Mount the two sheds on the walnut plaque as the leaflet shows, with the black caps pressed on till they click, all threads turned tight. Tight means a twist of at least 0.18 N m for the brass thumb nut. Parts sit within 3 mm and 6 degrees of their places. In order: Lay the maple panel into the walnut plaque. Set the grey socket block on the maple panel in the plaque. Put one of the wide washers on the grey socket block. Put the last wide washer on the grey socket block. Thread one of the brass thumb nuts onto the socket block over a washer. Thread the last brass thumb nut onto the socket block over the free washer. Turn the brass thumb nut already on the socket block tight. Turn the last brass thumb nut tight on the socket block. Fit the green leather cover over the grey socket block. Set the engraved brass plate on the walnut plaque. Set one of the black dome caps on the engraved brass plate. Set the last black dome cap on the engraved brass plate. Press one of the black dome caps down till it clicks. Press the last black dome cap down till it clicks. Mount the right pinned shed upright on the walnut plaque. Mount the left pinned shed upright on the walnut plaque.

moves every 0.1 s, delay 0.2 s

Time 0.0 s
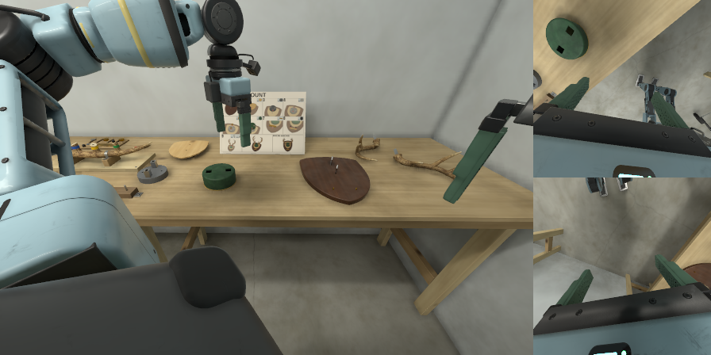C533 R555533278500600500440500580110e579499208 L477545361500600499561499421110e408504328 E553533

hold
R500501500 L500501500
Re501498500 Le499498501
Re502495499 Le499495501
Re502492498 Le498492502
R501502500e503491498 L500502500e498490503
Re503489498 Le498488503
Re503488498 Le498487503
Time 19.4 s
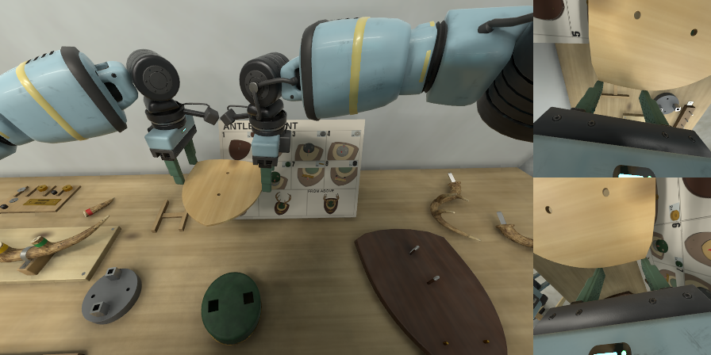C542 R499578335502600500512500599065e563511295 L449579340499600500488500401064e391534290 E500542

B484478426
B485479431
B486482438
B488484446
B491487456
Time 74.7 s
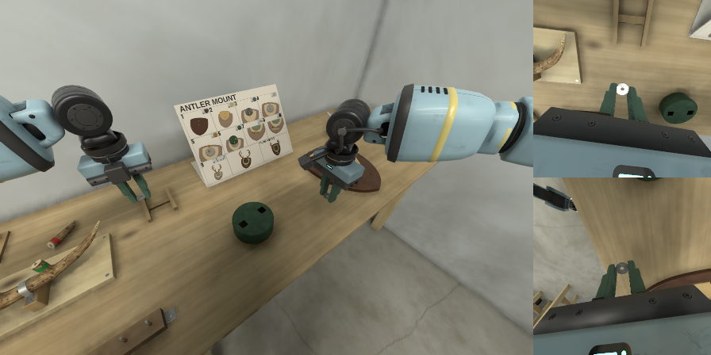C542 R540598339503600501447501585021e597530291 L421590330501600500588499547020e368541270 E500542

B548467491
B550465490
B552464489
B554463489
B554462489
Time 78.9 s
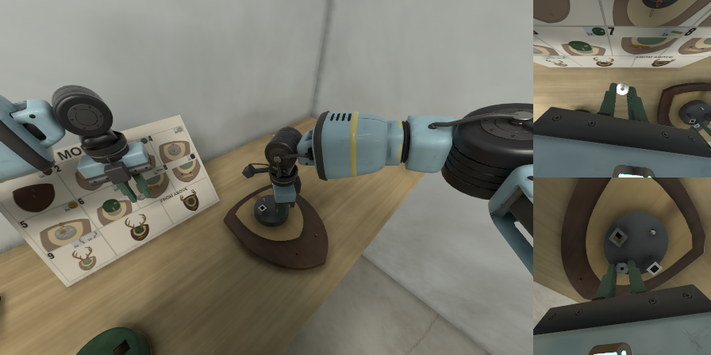C542 R508614338501600500492500600021e572537302 L421590330501600500588499547020e369541272 E500542

R500505500
hold
R500502500
hold
hold
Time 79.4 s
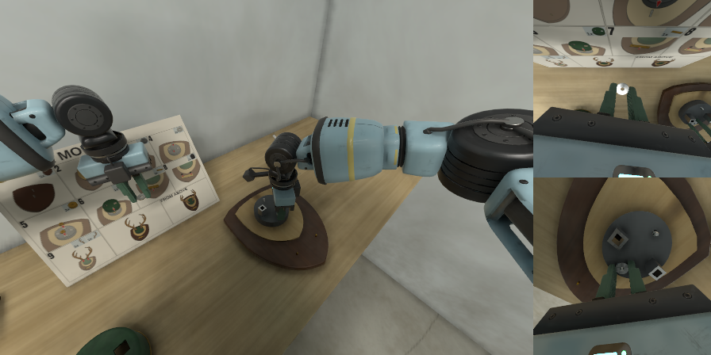C542 R508616338500600500492500600021e572539303 L421590330501600500588499547020e369541272 E500542

R500501499499500500510 L505501504500498500500
R500501499499500500509 L511502508499495500500
L520504514499492500500
L528506519499488500500
R500501501 L536508522499484500500
R500499501 L542509524499481500500
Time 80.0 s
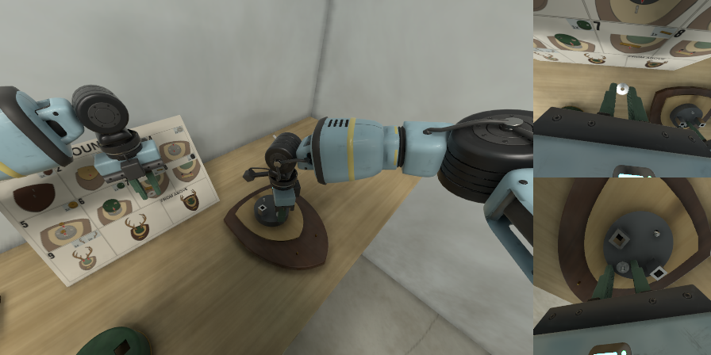C542 R508616338500600500492500600030e572539303 L429591335501600499582500557020e376541279 E500542

R500496501 L545510524500480500500e538500529
R500491500 L546509522500479500500e539500526
R500485499 L547509519500479500500e541501524
R502482498 L548511516500478500500
R506481494 L548511514500478500500
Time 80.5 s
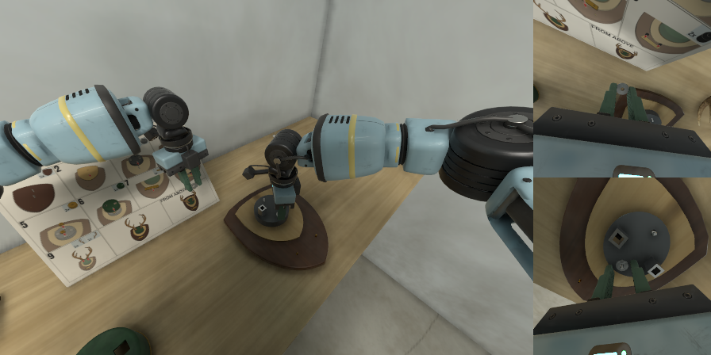C542 R508611338500600500492500600030e572537302 L455597348501600497552502585020e396542294 E500542

R510482489 L549511512500477501500
R514485482 L550511508501477501500
R519490477 L549511505502477501500e543503510
R522494473 L545512502502478500500e537503506
R523496472 L540512499501480500500e533505504
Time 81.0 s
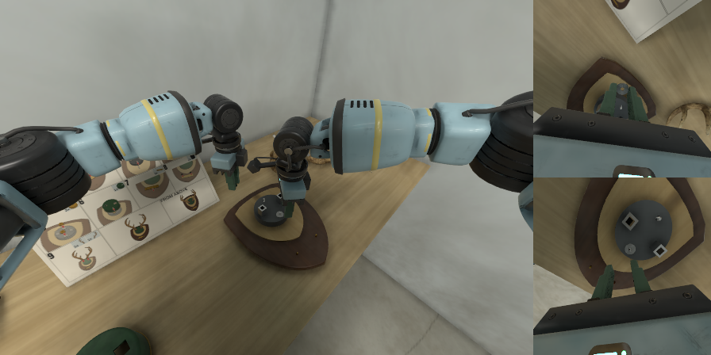C542 R514604330500600500492500600030e581531299 L479603352500600498517502599020e420545302 E500542

R522498474 L530513498501485500500e525506502
R518500478 L520511498501490500500
R512499484 L510508499
R508501489 L503507499
R504500495 L500503500500500500500
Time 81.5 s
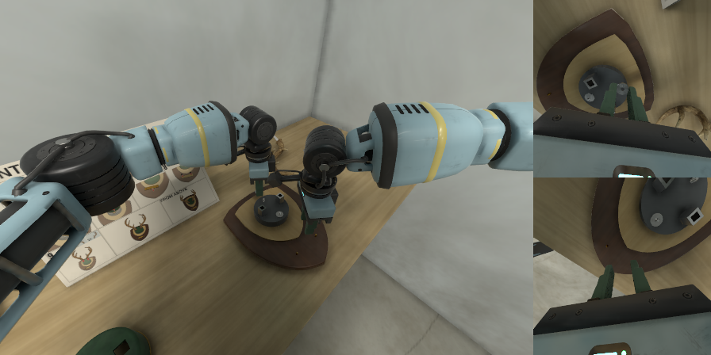C542 R524603318500600500492500600030e594528294 L493608351500600500492500600020e432548304 E500542

hold
hold
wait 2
L501501500
L502502499
L504504499
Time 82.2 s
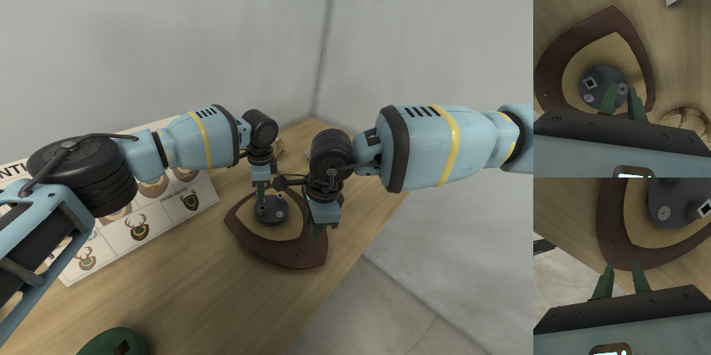C542 R525603317500600500492500600030e595528294 L494609351500600500492500600020e433548304 E500542

L505505498
L506507498
L505508499
L503508499
L501507500
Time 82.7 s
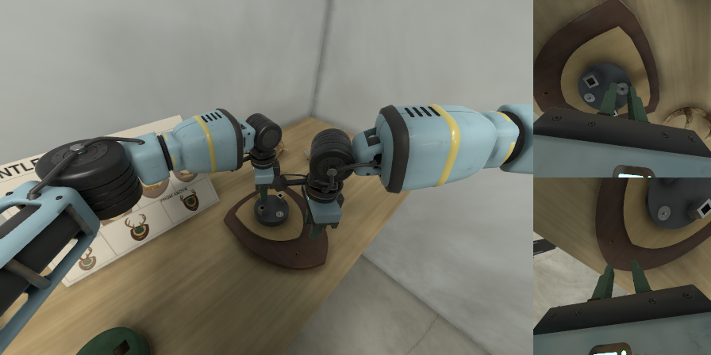C542 R525603317500600500492500600030e595528294 L496613350500600500492500600020e435550304 E500542

L501506500
L500506500
L500505500
L500504500
L500503500
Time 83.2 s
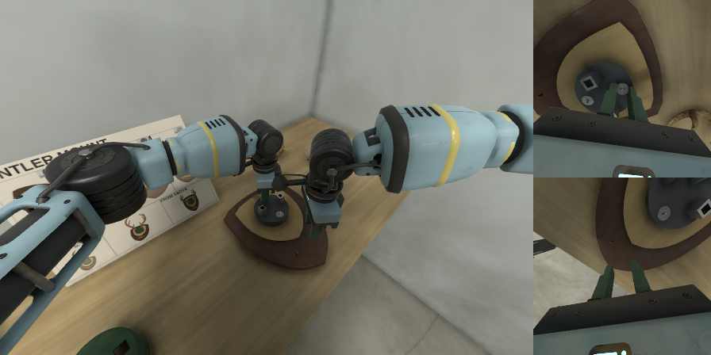C542 R525603317500600500492500600030e595528294 L497616350500600500492500600020e435552303 E500542

L500503500
hold
hold
R506497501 L500501500500500500510
R512492503
R521486505e516491489 L500500500
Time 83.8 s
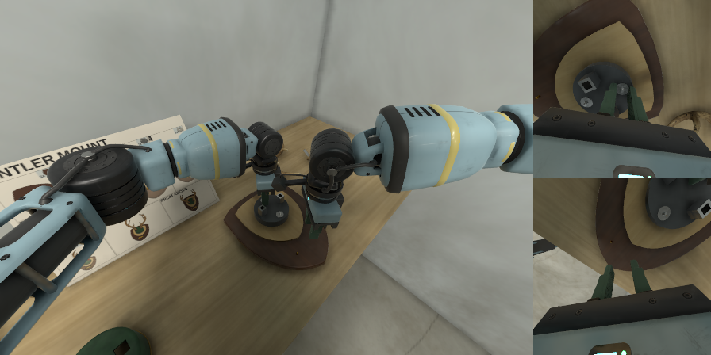C542 R525603317500600500492500600030e596528293 L497617350500600500492500600020e435552304 E500542

R528482506 L500499499
R531482506 L500496499
R529484505 L500490500
R520489504 L500482500
R511494503 L499473500
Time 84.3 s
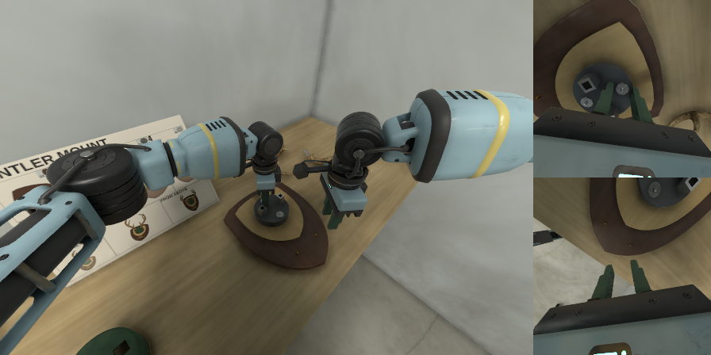C542 R538595319500600500492500600030e607525286 L497615350500600500492500600030e435552304 E500542

R505498501 L498464500e497479500
L497459500500499500500e496475499
R500500500 L497459500
L496464501500499500500
L496474502
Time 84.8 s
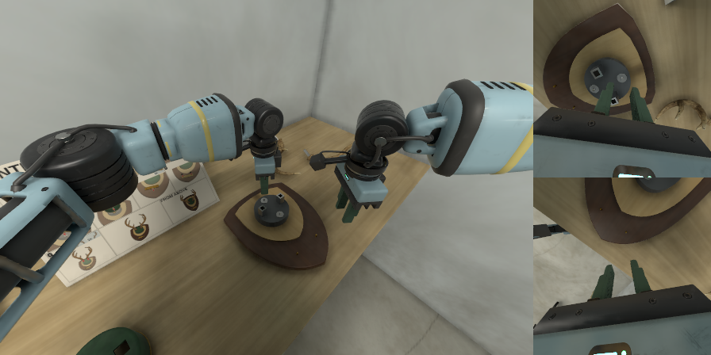C542 R543592320500600500492500600030e609525284 L496598350500600500491500600030e433541303 E500542

L497483501
R500500500 L498492501
hold
hold
hold
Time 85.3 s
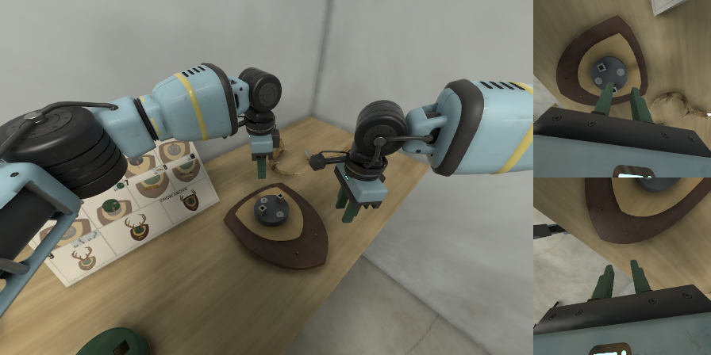C542 R543592320500600500492500600030e609524284 L494588351500600500491500600030e433537303 E500542

B499501501
B494504504
L500500499 B486508508
B478512512
B472516516
B465520520
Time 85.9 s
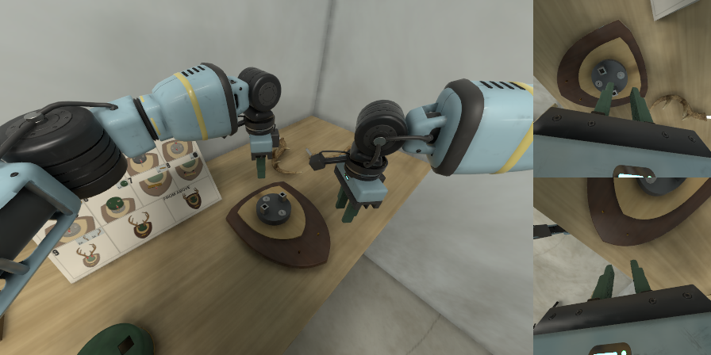C542 R542592320500600499492501600030e607524282 L494588351500600500491500600030e431537300 E500542

B459523523
B454526526
B449529529
B445531531
B442533533
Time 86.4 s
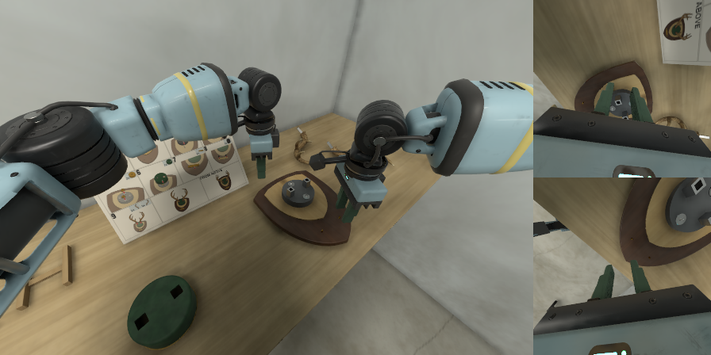C542 R543592320500600499492501600030e606524282 L494588351500600500491500600030e430537299 E500542

B440533534
B438534536
B438534536
B438535536
B439534535
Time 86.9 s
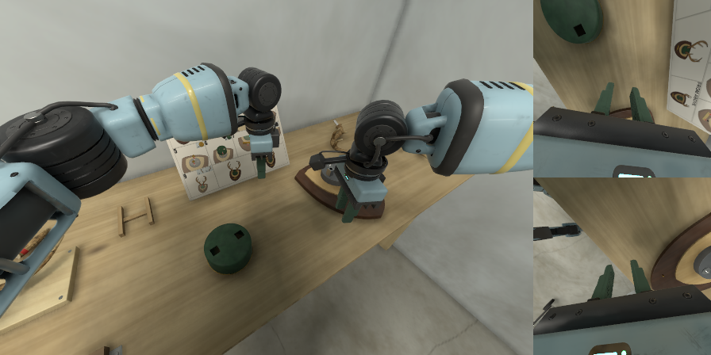C542 R543592320500600499492501600030e606524282 L494588351500600500491500600030e430537299 E500542

B441533533
B444531531
B448529530
B453526527
B458524524
